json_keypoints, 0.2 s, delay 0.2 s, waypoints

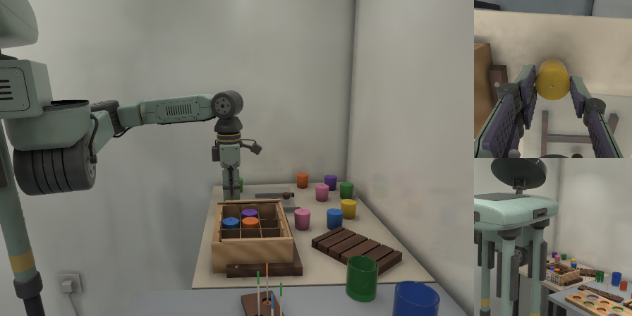R 613 133 55, 0 0 -100, 36 93 0, 37. Base. Camera 301 -653 386, 37 89 -26, 92 -40 -4
{"arm": {"points": [612.4, 133.0, 174.5, 602.5, 106.4, 54.5, 623.0, 159.6, 54.5]}, "base": [0.0, 0.0, 0.000]}

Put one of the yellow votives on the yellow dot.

{"arm": {"points": [612.3, 131.1, 231.0, 603.6, 107.1, 110.9, 622.0, 154.9, 111.0]}, "base": [-0.3, -0.2, 0.000]}
